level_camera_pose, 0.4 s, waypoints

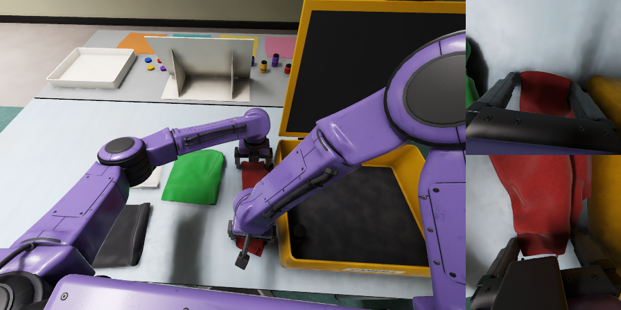R 53 624 155, 4 100 0, 99 -4 -13, 94. L 71 625 405, 3 100 0, 100 -3 -5, 94. Base. Head 6 54. Camera 642, 0 81 58, 100 0 0
R513656289504600500599496487094 L518656351503600500600497495094 B500500500 E500500

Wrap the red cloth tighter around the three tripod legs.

R513657289 L518658351
